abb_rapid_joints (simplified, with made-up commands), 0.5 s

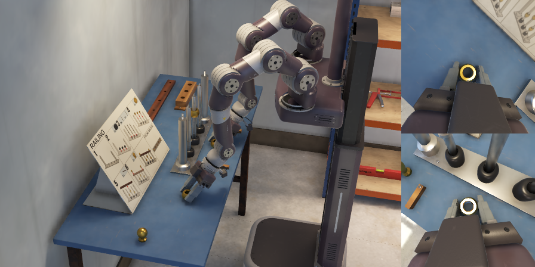R joints -39 50 52 86 1 -48 0, 380 70 19, 50 40 -77, 62 -78 1, 43. L joints 34 53 47 88 0 -48 0, 409 426 20, 53 36 -77, 56 -83 -1, 42. Torso joints 788. Base. Camera -27 2129 1415, 19 -82 -54, -97 -23 1
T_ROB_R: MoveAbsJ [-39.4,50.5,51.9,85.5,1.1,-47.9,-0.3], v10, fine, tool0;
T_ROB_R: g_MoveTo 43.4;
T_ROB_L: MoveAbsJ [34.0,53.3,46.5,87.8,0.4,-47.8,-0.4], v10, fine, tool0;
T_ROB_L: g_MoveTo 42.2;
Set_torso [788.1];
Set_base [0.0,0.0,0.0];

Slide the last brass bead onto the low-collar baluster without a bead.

T_ROB_R: MoveAbsJ [-36.6,31.7,50.4,100.1,1.0,-42.5,0.0], v200, fine, tool0;
T_ROB_R: g_MoveTo 33.3;
T_ROB_L: MoveAbsJ [33.9,47.0,46.6,92.8,0.4,-46.6,-0.4], v60, fine, tool0;
T_ROB_L: g_MoveTo 32.1;
Set_base [0.1,0.0,0.0];
